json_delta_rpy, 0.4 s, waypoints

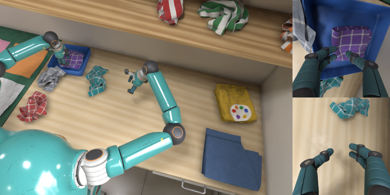R 553 -225 941, 12 43 -89, 99 5 16, 39, tips 0 -29 146, 12 27 147, -12 27 147. L 692 236 851, 26 3 -97, 96 10 26, 21, tips 0 20 146, 12 -19 147, -12 -18 147. Base. Camera -61 -413 1842, 53 8 -84, 24 -97 6

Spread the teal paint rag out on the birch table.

{"right": {"position": {"x": -0.1, "y": 0.1, "z": 0.1}, "thumb": {"thumb_x": 0.0, "thumb_y": -0.1, "thumb_z": 0.0}, "index": {"index_x": 0.0, "index_y": -0.5, "index_z": -0.1}, "middle": {"middle_x": 0.0, "middle_y": -0.4, "middle_z": -0.1}}, "left": {"position": {"x": 19.6, "y": 22.1, "z": 45.2}, "rotation": {"roll": 0.0, "pitch": 0.5, "yaw": 0.0}, "thumb": {"thumb_x": 0.0, "thumb_y": 0.2, "thumb_z": 0.0}, "index": {"index_x": 0.0, "index_y": -0.2, "index_z": 0.0}, "middle": {"middle_x": 0.0, "middle_y": -0.9, "middle_z": -0.2}}}
